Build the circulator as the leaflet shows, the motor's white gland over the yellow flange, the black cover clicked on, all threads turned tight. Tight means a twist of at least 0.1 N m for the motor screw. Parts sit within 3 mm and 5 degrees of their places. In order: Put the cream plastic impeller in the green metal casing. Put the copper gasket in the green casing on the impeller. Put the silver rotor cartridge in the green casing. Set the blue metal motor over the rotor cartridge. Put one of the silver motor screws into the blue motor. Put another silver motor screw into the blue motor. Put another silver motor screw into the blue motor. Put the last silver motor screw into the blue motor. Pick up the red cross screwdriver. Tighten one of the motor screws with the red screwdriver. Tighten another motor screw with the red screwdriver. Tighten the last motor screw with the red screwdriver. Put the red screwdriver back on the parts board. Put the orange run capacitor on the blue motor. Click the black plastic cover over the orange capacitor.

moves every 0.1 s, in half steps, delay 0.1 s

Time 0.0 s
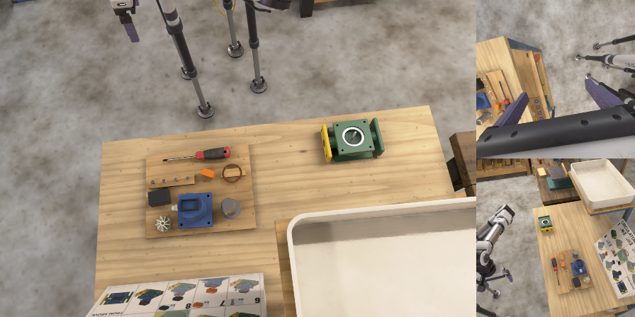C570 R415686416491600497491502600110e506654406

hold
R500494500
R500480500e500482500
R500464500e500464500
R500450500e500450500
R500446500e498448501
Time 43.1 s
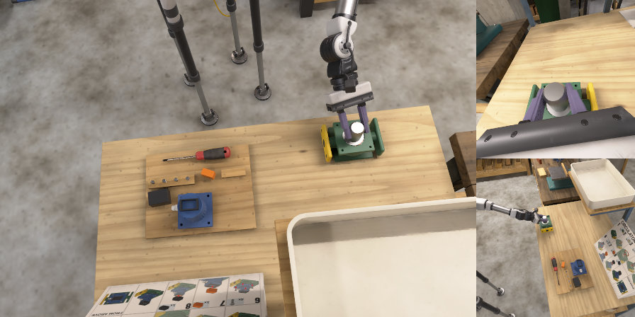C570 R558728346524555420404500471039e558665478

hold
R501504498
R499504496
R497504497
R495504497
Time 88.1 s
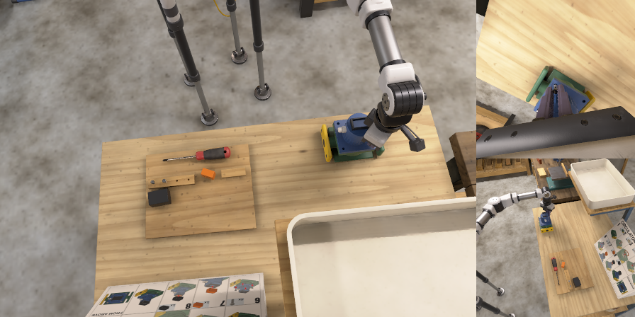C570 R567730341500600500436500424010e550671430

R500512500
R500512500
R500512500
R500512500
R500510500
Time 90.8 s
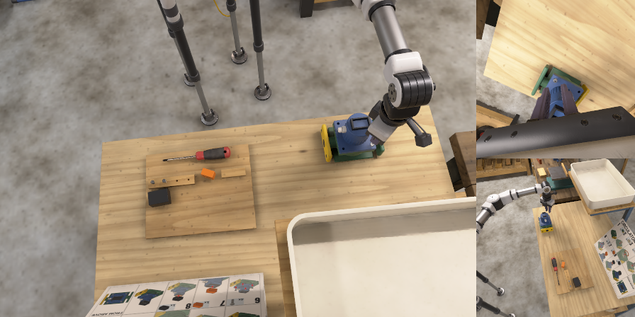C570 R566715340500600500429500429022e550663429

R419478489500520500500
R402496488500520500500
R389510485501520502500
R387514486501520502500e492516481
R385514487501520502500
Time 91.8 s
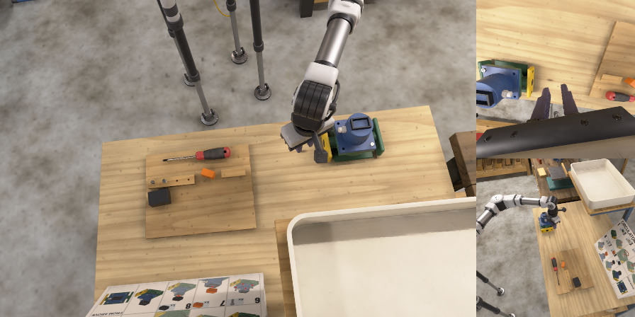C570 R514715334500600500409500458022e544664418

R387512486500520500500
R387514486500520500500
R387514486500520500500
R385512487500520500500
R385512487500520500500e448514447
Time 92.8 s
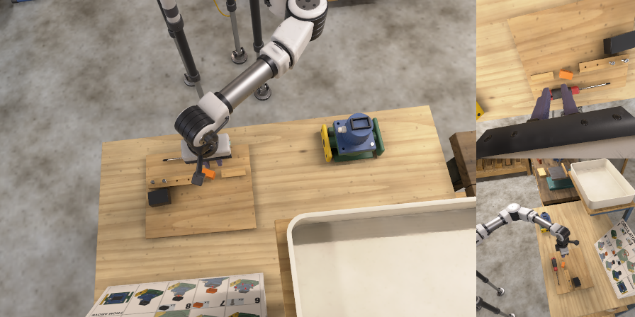C570 R457721328500600500400500493022e518667392

R387514486500520500500
R390516487500520500500
R402524488498520501500
R420534491498518501500
R446542493500514500500
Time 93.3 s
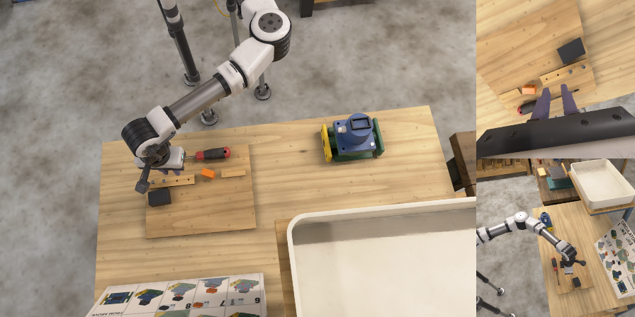C570 R430726325500600500401500511022e498669382

R467542495500510500500
R484536496500506500500
R496526499
R500512500
hold
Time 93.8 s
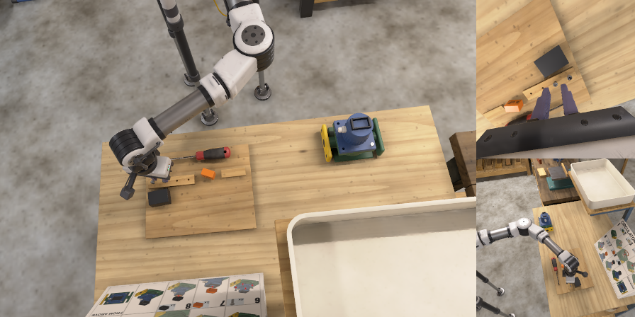C570 R423735324501600501402500518022e494673381

R500500500
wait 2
R500504500
R500510500
R500520500499500502500
R500524500
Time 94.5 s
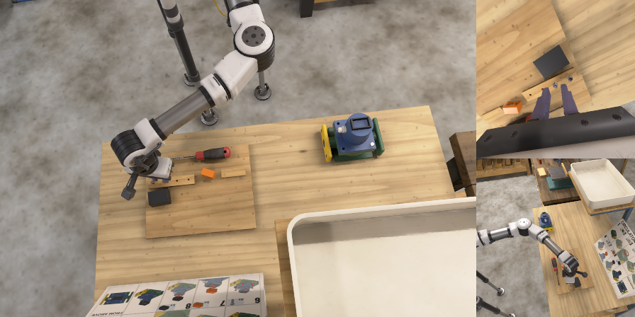C570 R423736324500600500402500518022e494674381

R500524500
R500518500
R500514500
R500508500
R500504500
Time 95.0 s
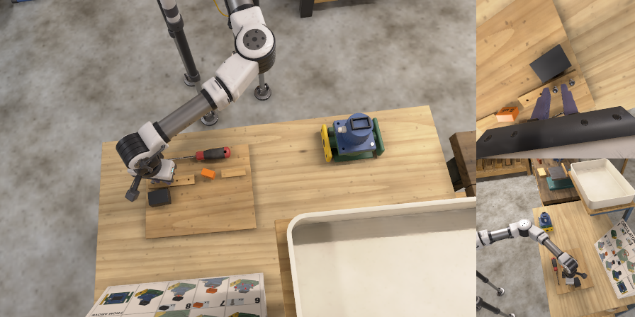C570 R423741324499600500402499517022e494676381

hold
R500500500500502500478
hold
hold
hold
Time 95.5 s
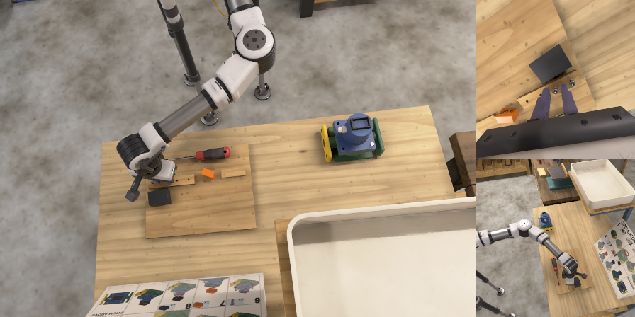C570 R423742324499600500402499518015e494676381

hold
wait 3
R500496500
R502488499
R502476499
R504468501
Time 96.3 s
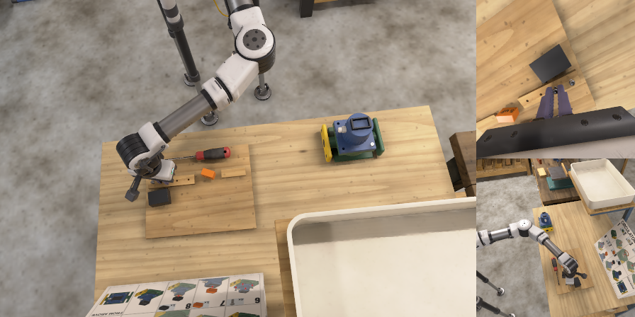C570 R424740324499600500402499518010e495675381

R518462503500502500500
R537460504500504500500
R562462506500508500500e551490518
R582466509502510499500
R600470512502512499500
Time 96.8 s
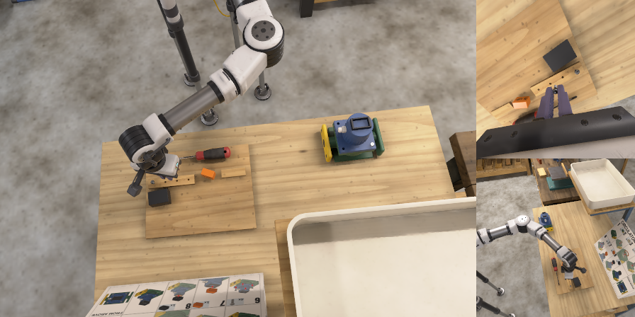C570 R433731325499600499403499522010e504671385

R608470513502514499500
R613472516500514500500
R615476513500514500500
R615478513501514498500
R615482513501514498500
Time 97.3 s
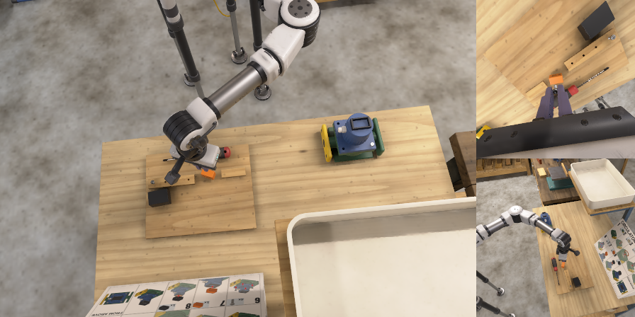C570 R461724328499600500406499534010e524667397

R615486515500514500500
R617488515500514500500
R617488515502514499500
R615490513502514499500e545500553
R615492513500512500500e543504552
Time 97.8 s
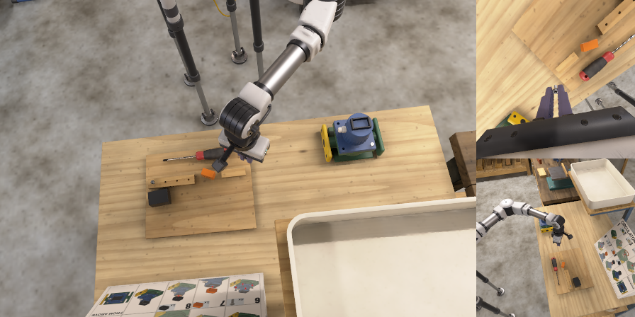C570 R490720331499600500411499546010e538666411

R617494515499512498500
R617496515499514498500
R617502515499514498500
R617504513500514500500
R615506513502514499500
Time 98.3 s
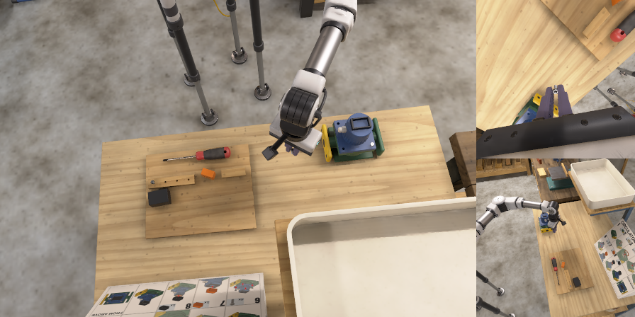C570 R520719335500600500417500556010e547666423

R611510515502514499500
R603514515499512498500
R584518514499508498500
R562520513499506498500
R536518508
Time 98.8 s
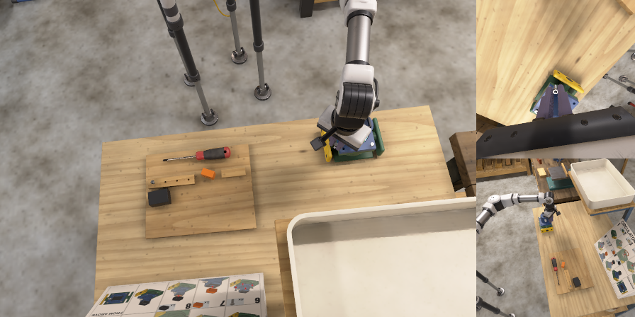C570 R545722338500600500423500564010e550667429

R518514505500502500500
hold
hold
R500500500
hold
hold
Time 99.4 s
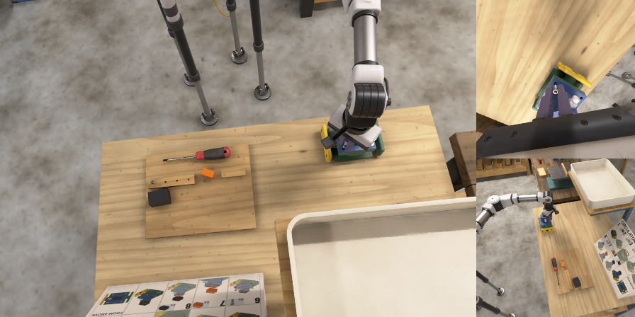C570 R549725339500600500424500565010e550668430

hold
R500502500
R500504500
R500508500
R500512500
R500514500
R500512500
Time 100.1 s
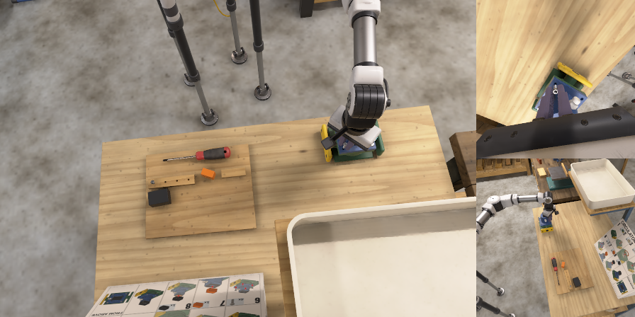C570 R549727339500600500424500565010e550669430

R500512500
R500512500
R500512500
R500512500
R498512501
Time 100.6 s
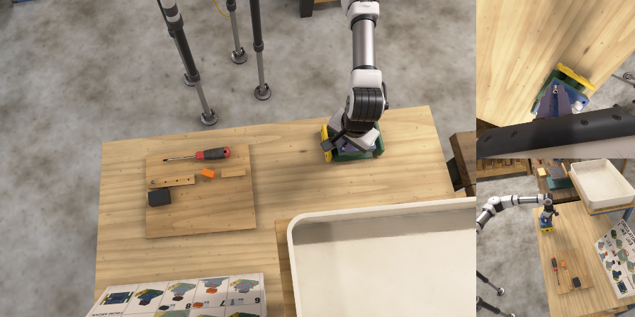C570 R549730339500600500424500565010e550670430

R500512500
R500512500
R500512500
R500510500
hold
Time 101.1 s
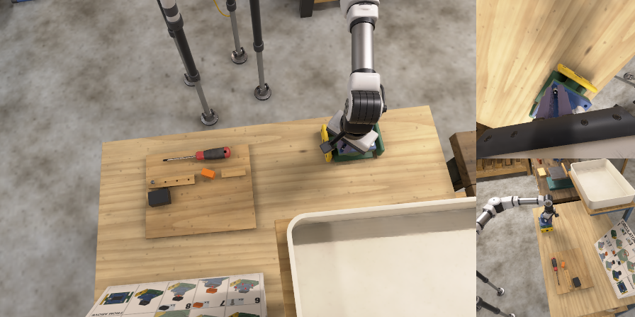C570 R549733339500600500424500565010e550672430

hold
R498504501500500500510
R498504501500500500507
hold
hold
hold
